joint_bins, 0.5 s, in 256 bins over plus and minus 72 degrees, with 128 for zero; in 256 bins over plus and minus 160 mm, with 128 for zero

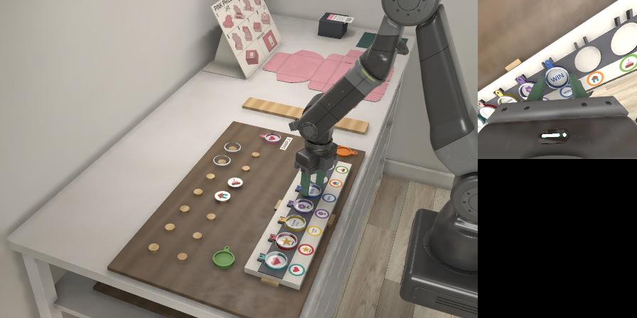R joints 4 37 109 0 34 23, 436 -91 52, 0 0 -100, -45 -90 0, 48. Torso joints 447. Base. Camera 223 1006 886, 30 -77 -56, -93 -37 2

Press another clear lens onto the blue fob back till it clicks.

128 128 128 128 128 128 87 127 128 128 128
